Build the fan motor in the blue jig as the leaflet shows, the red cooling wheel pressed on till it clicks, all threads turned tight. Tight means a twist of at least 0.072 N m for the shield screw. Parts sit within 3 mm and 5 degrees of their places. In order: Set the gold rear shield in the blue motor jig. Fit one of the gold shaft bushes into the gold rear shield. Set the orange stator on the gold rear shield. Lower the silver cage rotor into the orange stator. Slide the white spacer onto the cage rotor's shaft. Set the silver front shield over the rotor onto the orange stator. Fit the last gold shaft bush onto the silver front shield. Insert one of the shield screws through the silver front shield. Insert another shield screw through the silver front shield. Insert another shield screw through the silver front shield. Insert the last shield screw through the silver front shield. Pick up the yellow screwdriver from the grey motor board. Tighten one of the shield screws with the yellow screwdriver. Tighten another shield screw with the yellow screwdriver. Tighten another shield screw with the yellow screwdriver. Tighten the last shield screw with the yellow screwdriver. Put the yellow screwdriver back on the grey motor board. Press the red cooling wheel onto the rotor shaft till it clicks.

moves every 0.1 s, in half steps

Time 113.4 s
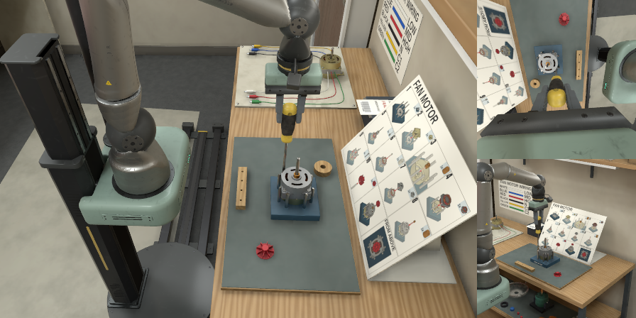C544 R525637422499600499400499493031e438555431

R504500501500392500500
R504500501500392500500
R502500501500392500500
R501500503502392501500
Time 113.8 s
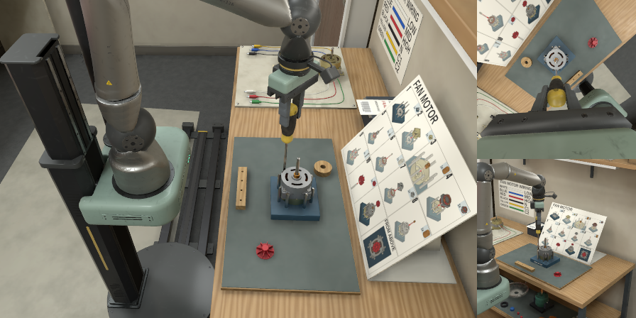C544 R526637423500600499430499428031e439555431

R501500503502392501500
R501498503500392500500
R501500503500392500500
R499500504500392500500
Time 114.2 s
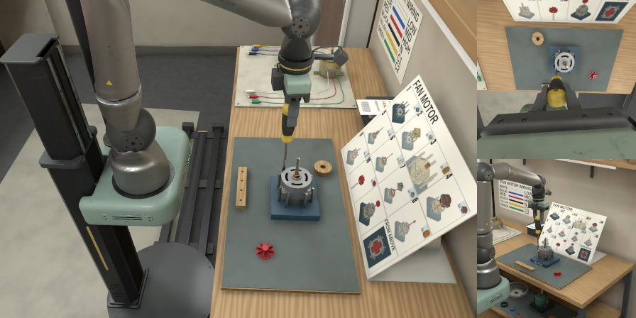C544 R526637423500600500516500401031e439555431

R499500504500392500500
R499498504500392500500
R499500502500390500500
R497500501500392500500
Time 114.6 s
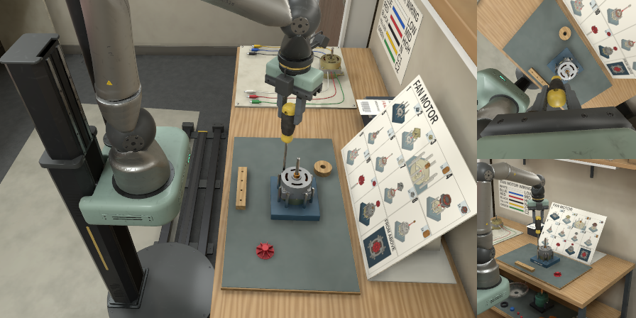C544 R526637424500600500584500446031e439555431

R496500501500392500500
R496498501500392500500
R498500499500392500500
R498500499500392500500
